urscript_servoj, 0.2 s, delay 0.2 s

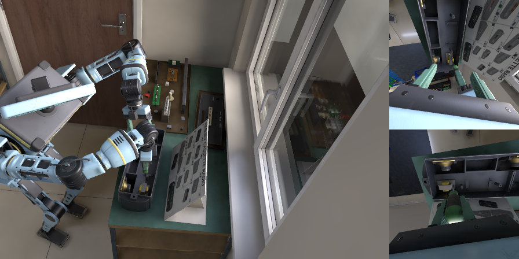R joints 135 -2 -84 57 97 -102 -145, 574 34 221, 1 -2 -100, -43 90 -2, 29. L joints 156 46 -97 115 -76 71 163, 499 135 289, 37 -30 -88, 93 11 36, 80. Torso joints 335. Base. Camera 943 -758 1461, -15 65 -75, 92 36 13
servoj([2.3525, -0.0397, -1.4656, 0.9937, 1.6892, -1.7844, -2.5329]) # right
rq_move(187) # right
servoj([2.7174, 0.8064, -1.6911, 2.0059, -1.3281, 1.2478, 2.8519]) # left
rq_move(69) # left
set_torso([0.335])
set_base([0.000, 0.000, 0.0000])

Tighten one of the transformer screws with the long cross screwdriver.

servoj([2.3441, -0.0356, -1.4652, 1.0046, 1.6818, -1.7771, -2.5744]) # right
rq_move(255) # right
servoj([2.7164, 0.8066, -1.6919, 2.0065, -1.3289, 1.2471, 2.8522]) # left
set_base([0.000, 0.000, 0.0002])
